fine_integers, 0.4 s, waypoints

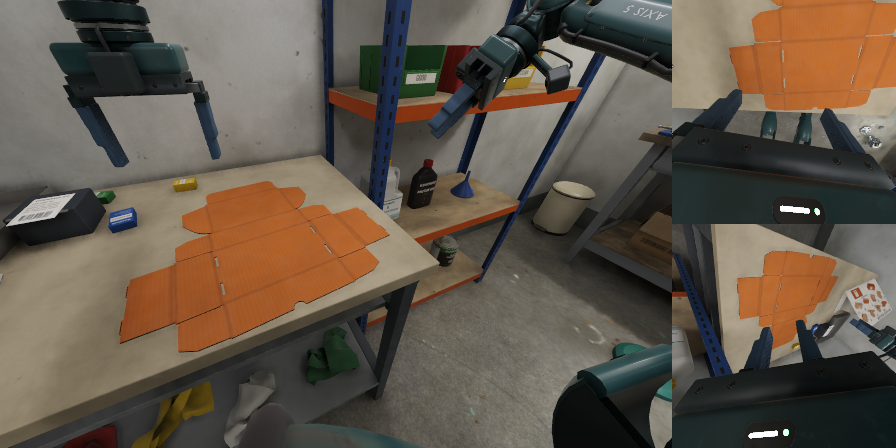R 492 -296 1105, 4 66 -75, -62 60 50, 34. L 482 131 1098, 0 0 -100, 0 -100 0, 110. Base. Camera 114 -21 1214, 78 -19 -60, -24 -97 0
49213,-29584,110508,-8807,25719,9449,3379,48239,13082,109788,31415,17,3,11000,0,0,0

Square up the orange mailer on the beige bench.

49855,-26655,108500,-13046,24104,9106,0,49707,12996,103538,31375,1684,1,5873,-17,-10,-6
